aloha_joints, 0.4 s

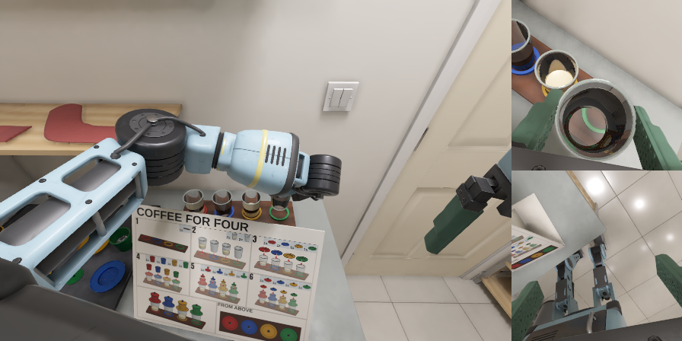R joints 129 50 -77 128 -58 104 -88, 300 -198 414, 0 0 -100, -14 -99 0, 110. L joints 107 5 -108 81 -123 93 118, 576 64 194, 53 42 -74, 62 -78 -1, 66. Torso joints 488. Base. Head 15 40. Camera 134 22 621, 74 20 -64, 26 -97 0
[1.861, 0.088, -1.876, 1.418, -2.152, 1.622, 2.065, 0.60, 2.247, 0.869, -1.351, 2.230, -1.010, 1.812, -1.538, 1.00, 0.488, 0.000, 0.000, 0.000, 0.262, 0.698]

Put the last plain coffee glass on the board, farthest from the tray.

[1.718, -0.094, -1.923, 1.053, -2.235, 1.404, 1.904, 0.51, 2.247, 0.870, -1.351, 2.231, -1.009, 1.811, -1.538, 1.00, 0.488, 0.000, 0.000, 0.000, 0.259, 0.698]
